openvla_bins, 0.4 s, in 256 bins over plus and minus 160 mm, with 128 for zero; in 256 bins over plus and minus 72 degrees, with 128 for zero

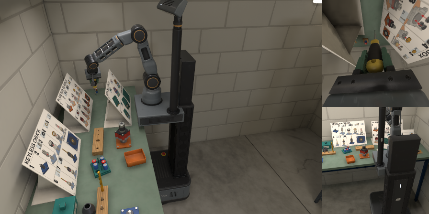R -464 -182 1465, -18 51 84, -92 21 -33, 32. Base. Camera 915, 1 -84 -54

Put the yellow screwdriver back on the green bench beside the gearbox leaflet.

107 102 208 137 135 137 64 128 128 128
